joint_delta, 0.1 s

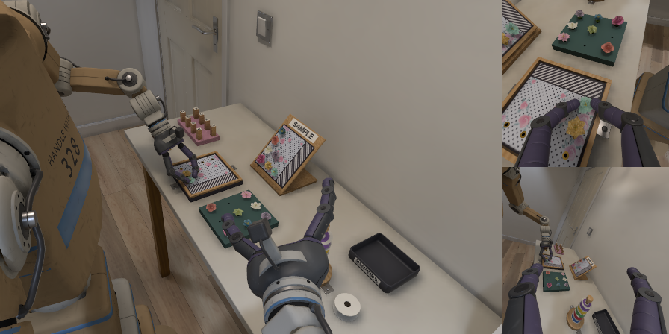R joints -2 53 22 123 -56 33 126, 350 -233 372, 35 93 -7, 86 -29 43, 126, tips 0 -74 146, 0 74 147. L joints 0 50 -13 103 -58 -12 124, 347 280 37, 35 -54 -77, -84 -54 -1, 15, tips 0 15 146, 0 -16 146. Torso joints 568. Base. Camera 157 -562 718, 33 73 -60, 92 -38 5

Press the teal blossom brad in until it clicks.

L535506482471470531469493t500498499i500505499 B500500500
